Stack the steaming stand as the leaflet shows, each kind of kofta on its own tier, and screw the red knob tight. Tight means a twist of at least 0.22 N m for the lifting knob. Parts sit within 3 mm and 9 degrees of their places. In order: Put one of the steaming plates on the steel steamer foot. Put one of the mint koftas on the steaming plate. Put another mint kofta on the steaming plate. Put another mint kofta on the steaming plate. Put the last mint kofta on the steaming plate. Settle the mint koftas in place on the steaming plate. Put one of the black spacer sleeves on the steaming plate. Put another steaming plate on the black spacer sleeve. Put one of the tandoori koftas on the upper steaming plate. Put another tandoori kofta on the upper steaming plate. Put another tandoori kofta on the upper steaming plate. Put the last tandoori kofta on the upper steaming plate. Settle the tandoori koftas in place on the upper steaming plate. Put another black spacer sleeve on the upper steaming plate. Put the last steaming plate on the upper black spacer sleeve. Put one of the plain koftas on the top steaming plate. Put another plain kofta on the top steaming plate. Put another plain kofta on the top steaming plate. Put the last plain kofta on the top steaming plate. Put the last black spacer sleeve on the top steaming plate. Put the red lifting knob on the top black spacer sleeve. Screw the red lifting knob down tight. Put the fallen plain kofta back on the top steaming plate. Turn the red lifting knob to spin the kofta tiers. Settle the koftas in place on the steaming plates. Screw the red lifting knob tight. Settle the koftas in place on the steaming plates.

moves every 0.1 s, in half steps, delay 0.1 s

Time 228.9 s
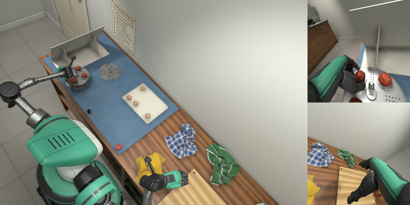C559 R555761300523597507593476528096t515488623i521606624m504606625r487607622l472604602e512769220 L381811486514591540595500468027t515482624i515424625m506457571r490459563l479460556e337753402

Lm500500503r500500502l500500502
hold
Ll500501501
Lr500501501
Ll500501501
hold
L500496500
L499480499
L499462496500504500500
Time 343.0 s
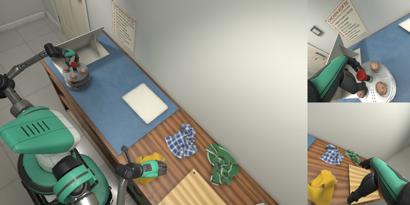C559 R529761311523597507593476527096t515488623i521606624m504606625r487607622l472604602e486768231 L396784486500600500454500411041t515481624i524426625m506425625r490460563l479461557e316764422

L501500501500430500500r500500502
L500500500500454500500t500495500i500505500m500505500r500500502
hold
Lt500495500i500505500m500505500
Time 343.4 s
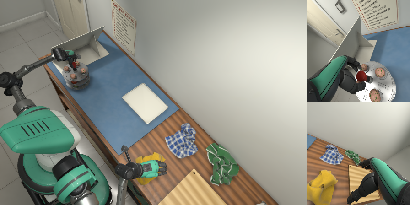C559 R529762311523597507593476528096t515488623i521606624m504606625r487607622l472604602e486768231 L396783486501600501503501400039t515480624i524426625m506426626r490460565l479461559e323768429

L500500500499502501500t499500500
L500500500499512501500t500496499i499501500m500502499
L500500500500526500500t500491498i499503499m500503498r500500498l500500498
L500500500500546500500t501486497i499505499m500505498r500500497
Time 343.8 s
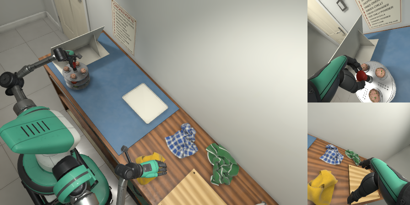C559 R529761311523597507593476527096t515488623i521606624m504606625r487607622l472604602e486768231 L396783486500600500502500400031t515477624i524431625m506431625r490460566l479461559e323768430

L499500499500570500500l501500497e460482461
L499498501500588500500t500486497i500506499m500506499r500500497
L499498501501594499500r500500497l501499498
L499498501501594499500i499507498m500507498l500500498
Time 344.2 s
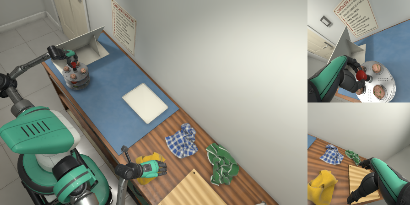C559 R529761311523597507593476528096t515488623i521606624m504606625r487607622l472604602e486768231 L396784486500600500460500408028t516475624i524432625m506432625r491460562l479461556e316764423

L500498500501594499500t499487497r500500497l500500498
L500498500501596499500l500500498
L499498501501596499500r500499497l500499498
L499498501500594500500
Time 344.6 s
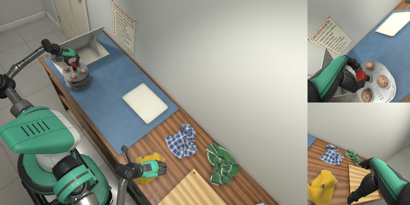C559 R529762311523597507593476528096t515488623i521606624m504606625r487607622l472604602e486768231 L396784486499600500413500451027t516475624i523432625m506432625r491460559l479460554e316765423

L499498501500594500500
L500498503500584500500r499499499l500499498
L500498500500566500500
L500498500500542500500
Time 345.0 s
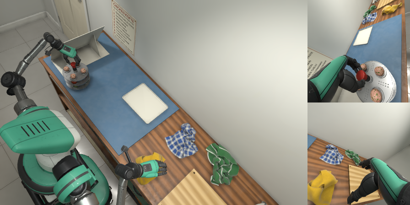C559 R529761311523597507593476528096t515488623i521606624m504606625r487607622l472604602e486768231 L396784486500600500401500513027t517474624i523432625m506432625r490459557l479459552e326770432

L500498500500520500500t498487497r500499499
hold
hold
hold
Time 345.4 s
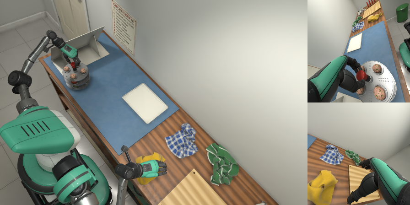C559 R529761311523597507593476528096t515488623i521606624m504606625r487607622l472604602e486768231 L396784486500600500405500531027t516474624i523432625m506432625r490458556l478458551e332771436

L499498501500490500500t499490498i500505499m500505499r500499500
L500498500500476500500t499497500i500502500m500502500r500499500
L500500500500448500500t500501500i500499500m500499500r500501500
L500500500497422500500i499498500r500501500
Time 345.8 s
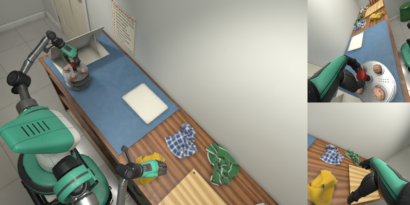C559 R529761311523597507593476528096t515488623i521606624m504606625r487607622l472604602e486768231 L396784486500600500403500524028t516475624i524432625m506432625r490457556l478458551e330771434

L499500499497406500500t501501500i499497500m500498500
L500500497499402499500t501502500i500498500m500497500e445474448
L501500499501402499500t501505500i500496500m500495500r500500501l500501501
L501500499501404499500t500504500r500502503l500501503
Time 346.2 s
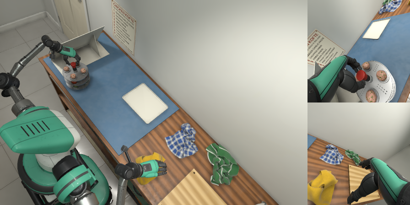C559 R529761311523597507593476528096t515488623i521606624m504606625r487607622l472604602e486768231 L395784486499600499406499466033t516477625i523429625m506430625r490458556l478458551e318766425

L500500500500404500500t499503500r500501506l500501503
L500500500499404499500r500501504l501501506
L500500500499402499500r500500503l500500504
L500500500500406500500r500500502l500500502
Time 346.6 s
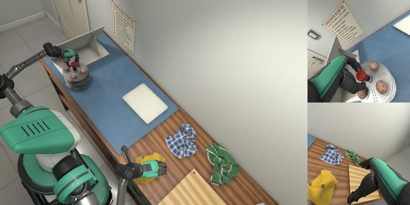C559 R529761311523597507593476527096t515488623i521606624m504606625r487607622l472604602e486769231 L395784486500600500447500415040t515481625i523426625m506426625r490460561l478460554e315763421

L501500501500420500500r500500502l500500502
L501500501500440500500t500496500i500502500m500503500r500500504l501501503
L500500500499468501500t500494500i500504500m500505500
Li500504500m500505500
